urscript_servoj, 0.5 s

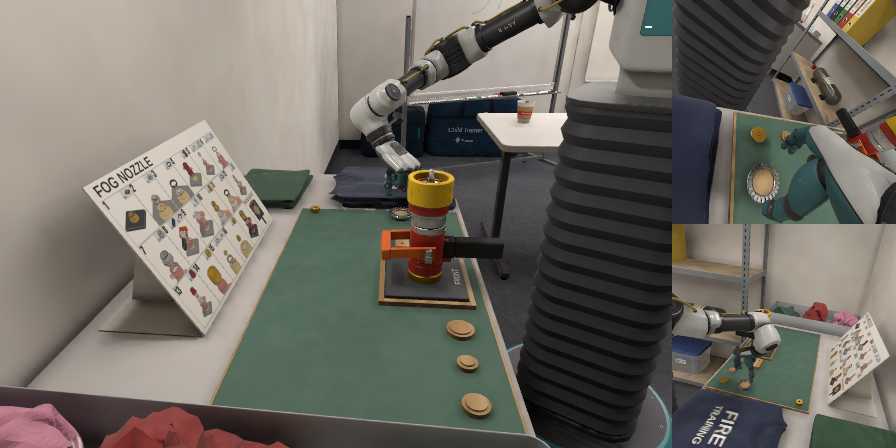R joints -11 62 90 100 -78 -94, 290 -450 76, 0 0 -100, 8 100 0, 75, tips 15 2 124, 23 92 125, 6 92 125, -10 40 66, -21 39 59. Torso joints 447. Base. Camera 1241 59 490, -72 -55 -42, -60 80 -2
servoj([-0.1929, 1.0893, 1.5643, 1.7486, -1.3679, -1.6342])
rq_move(55)
set_thumb([0.015, 0.002, 0.124])
set_index([0.023, 0.092, 0.125])
set_middle([0.006, 0.092, 0.125])
set_ring([-0.010, 0.040, 0.066])
set_little([-0.021, 0.039, 0.059])
set_torso([0.447])
set_base([0.000, 0.000, 0.0000])

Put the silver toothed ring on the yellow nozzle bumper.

servoj([-0.1345, 1.0137, 1.5066, 1.6640, -1.4698, -1.7146])
set_thumb([0.015, 0.001, 0.124])
set_middle([0.006, 0.093, 0.125])
